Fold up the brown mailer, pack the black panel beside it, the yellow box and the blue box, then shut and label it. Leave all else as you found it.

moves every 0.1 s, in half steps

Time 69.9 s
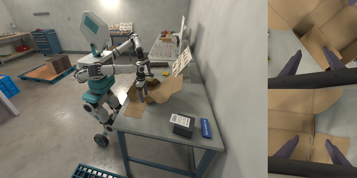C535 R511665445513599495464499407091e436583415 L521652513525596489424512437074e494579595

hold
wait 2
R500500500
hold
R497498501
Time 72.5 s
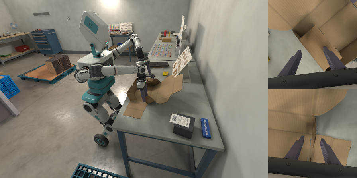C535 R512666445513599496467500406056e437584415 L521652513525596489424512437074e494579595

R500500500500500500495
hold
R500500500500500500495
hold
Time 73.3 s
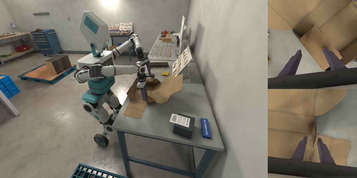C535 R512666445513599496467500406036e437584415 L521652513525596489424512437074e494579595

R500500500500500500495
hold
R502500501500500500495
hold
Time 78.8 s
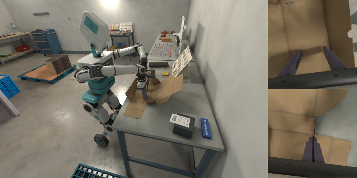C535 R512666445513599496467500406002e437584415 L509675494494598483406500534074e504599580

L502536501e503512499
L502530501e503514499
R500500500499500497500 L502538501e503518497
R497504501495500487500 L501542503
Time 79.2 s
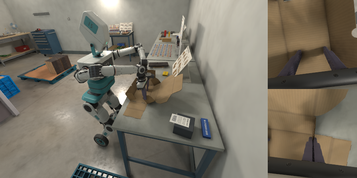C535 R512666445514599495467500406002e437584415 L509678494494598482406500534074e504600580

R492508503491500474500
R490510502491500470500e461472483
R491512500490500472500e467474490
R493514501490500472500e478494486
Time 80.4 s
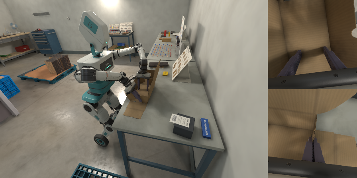C535 R503674448555581480467500406003e428586406 L509678494494598482406500534074e504600579

R495554502
R501536498
hold
hold
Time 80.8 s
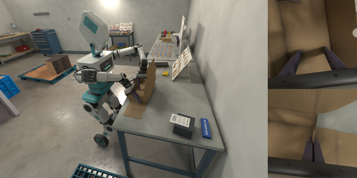C535 R503677448554582481467500406002e429587406 L509678494494598482406500534074e504600579

R501536498506498516500 L499506502500500500540
R499538497509498524500 L497470501500500500540
R497538497510500528500 L497432501499500497540
R494540498510500528500 L496410505499500497540
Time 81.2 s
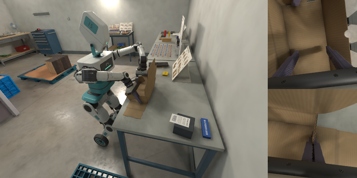C535 R502677448544588484466500406003e429587407 L508668495495598482406501534104e503597581

R494540498510498528500 L493408510500500500533
R493540497510498528500 L493414521
R492540499511498529500 L492440549501500492500e480462550
R492540499510498528500 L492466573501500483500e474466574
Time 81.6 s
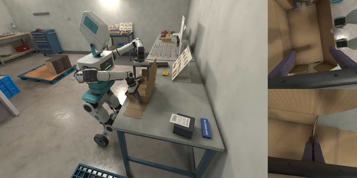C535 R502677448531594490467501406003e430587407 L506651504500598482406506534124e500588588

R492538499506500520500 L490482583502500479500
L490490583502498481500
R493538497504500511500 L494496569503498484500
L497504551504500486500
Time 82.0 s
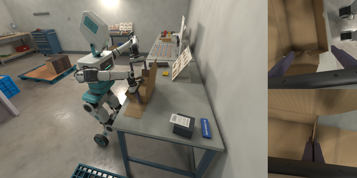C535 R502677448529595490467500406002e431587407 L503649521515597483408520533126e493586606

L501522533503500493500
L505542519
L508556508
L507556499
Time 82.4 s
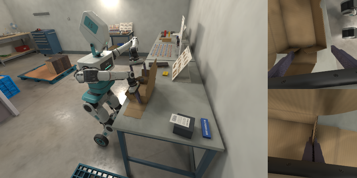C535 R502677448529595490467500406002e431587407 L503658525517597484408522533126e493589611

L506536496
hold
hold
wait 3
L506504496
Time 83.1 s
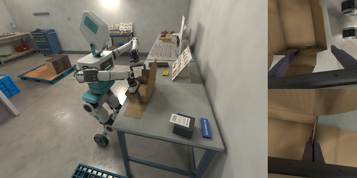C535 R502677448529595490467500406002e431587407 L504661525517597484408522533126e494591610

hold
hold
hold
R490536498 L519502491
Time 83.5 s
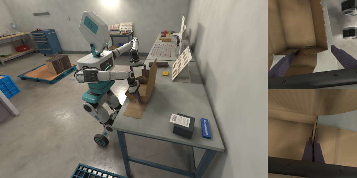C535 R502677448529595490467500406002e431587407 L504661524517597484408522533126e494591610

R487536499 L532500486499500502500
L535498485e504496491
L533496484497500501500
L528500486497500501500
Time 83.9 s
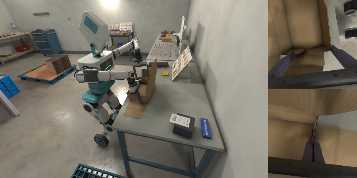C535 R502677448529595490467500406002e431587407 L511660521515597482408521533127e495591608

L524506489
L519512491
L513518495
L505520498
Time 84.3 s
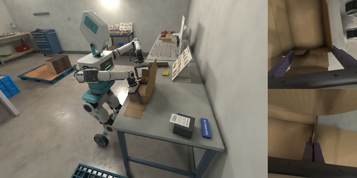C535 R502677448529595490467500406002e431587407 L514662520516597482408521533126e496592606

L497522501
L494528504
L491534505
L488540508
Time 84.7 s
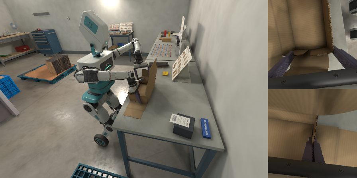C535 R502677448529595490467500406002e431587408 L514663520521596480409526532128e496593608

L483544508
L483544510
R487536499
hold
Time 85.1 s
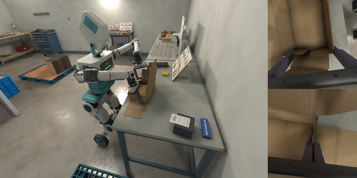C535 R502677448529595490467500406002e431587408 L514664520524595478410530532128e495594609

hold
R489530500502500510538 L484546511
R491522500503500508500 L484552511
R493514501502500505500
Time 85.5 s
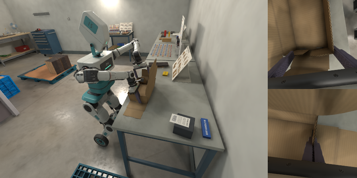C535 R502677448529595490467500406009e431587408 L514664520524594478410531532127e495594609

R496506500501500503500e498492504
R501498498e497492503
R503486499502500501500
R501464503
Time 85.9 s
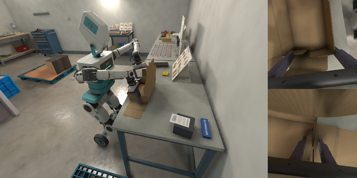C535 R501675449529595491467501406040e430586408 L513665520525594478410531532127e495594609

R494446504
R488428503498500499500
R485416504497500497500
R482424497e462464497
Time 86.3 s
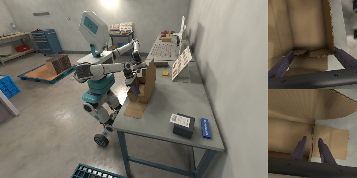C535 R497657450532594490467501406040e423579407 L513665520525594478410531532127e495594609

R479442482
R476468459502500510500
R471492437505500518500
R466506418508500523500
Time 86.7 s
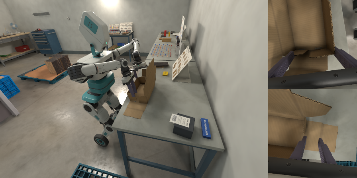C535 R490651439524597492467501406040e414578402 L513665520524594478410531532127e495594609

R464508408507500525500
R460506406507500525500
R460506406508500523500e467516481
R465506415506500520500e475514487
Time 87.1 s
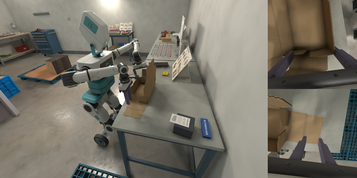C535 R480651418507600499467501405040e406584396 L513665520525594478410531532127e495594609

R472504429505500519500
R485504459
hold
hold
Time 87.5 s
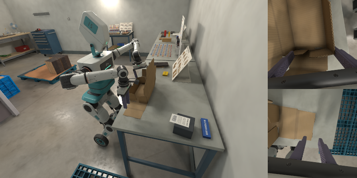C535 R477651411500600501467501405040e404586395 L513665520525594478410531532127e495594609

hold
hold
hold
R507504499
R510506498
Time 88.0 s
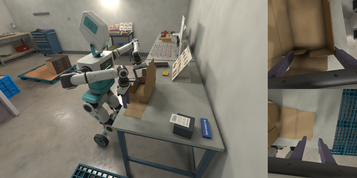C535 R477651411500600500467500405040e404586395 L513665520525594478410531532127e495594609

hold
R506504501
hold
hold
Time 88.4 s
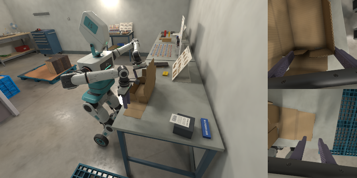C535 R477652411500600500467500405040e405586395 L513665520525594478410531532127e495594609

R506536492501500503460 L493544510510500526479
R507568483 L496542509513500530500
R507578479500502500500 L499540508512498532500
R506572481 L492544509513498534500e515506471
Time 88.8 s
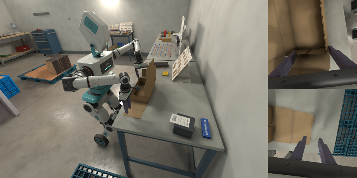C535 R478663408499600500467500406039e405591393 L515663519520596479409526532109e496594608

R505560485 L488546512514500532500e515508471
R506548487 L491546511512500532500
R505528493 L491548511511498529500
hold
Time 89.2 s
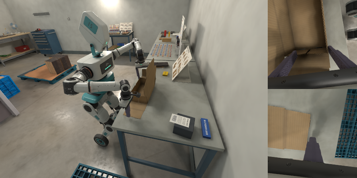C535 R478673406500600500467500406000e406595392 L515662519514597481408520533107e496593606

hold
R506516502 L487550514510500522503
R505530504 L487550516
R505532504e506502501 L487550516
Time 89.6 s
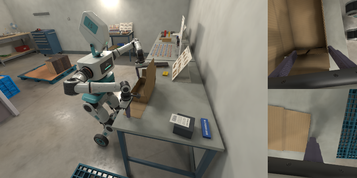C535 R478676406500600500466500406000e406596392 L515662519514597481408520533107e496593607

R506524502
R505514504
R507508505
R510504513
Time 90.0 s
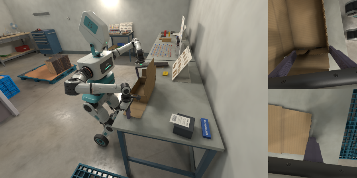C535 R478679407500600500467500406000e407596392 L515662519514597481408520533111e496593607

R510504517
R508502512
R508498512
R507486514
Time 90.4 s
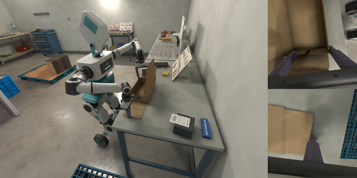C535 R479679408500600499466499406000e408595393 L515662519514597481408520533111e496593607

R509472515 L490550513510498522500
R514460519
R515452522 L489550515
R518450529
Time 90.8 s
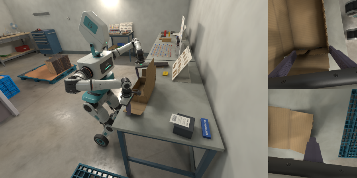C535 R479670410500600499466499406000e408592394 L515662519514597481408520533111e496593607

R520454535504500500500
R527468544513500495500
R533486549523500492500
R532504551531500489500e496514494
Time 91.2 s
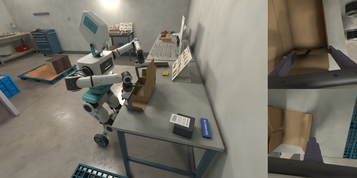C535 R483663419503600508467508406000e410591395 L515662519514597481408520533111e496593607

R528516547534500487500
R521526537533500488500
R515536526530500491500
R510546513520500494500
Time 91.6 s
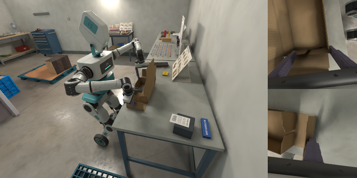C535 R487667427511594531468533411000e407597392 L515662519514597480408520533111e496593607

R506550502510500498500
R503544499502500501500
R503536499497500501500
R505526504495500502500
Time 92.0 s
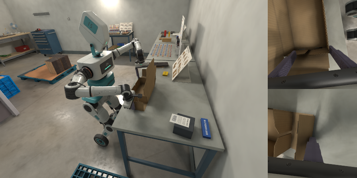C535 R487675427513593534469537412000e406601391 L515662519514597481408520533111e496593607

R506518511
R507508514
R506502511
R506488511504498502500
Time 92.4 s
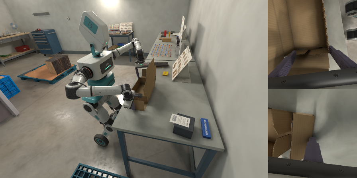C535 R487676428512594533468535412000e407601391 L515662519514597481408520533111e496593607

R510472513509500500500
R511464516512500497500
R512464518516500494500
R514466523520500494500
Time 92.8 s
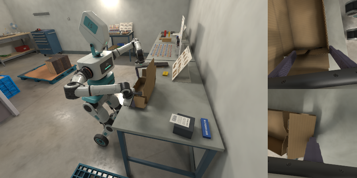C535 R488669430514590541470543415000e405601391 L515662520514597481408520533111e496593607

R515468526523500492500
R517470531524500491500e491508496
R520474535524500489500e493508497
R525476539528500486500
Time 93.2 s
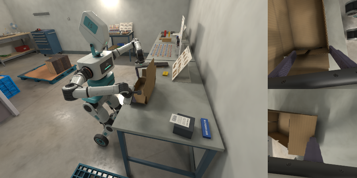C535 R490661436520581556474559424000e403603390 L515662519514597481408520533111e496593607

R527478542531500483500
R528486551528498480500
R524492556524498480500
R516502538514500489500
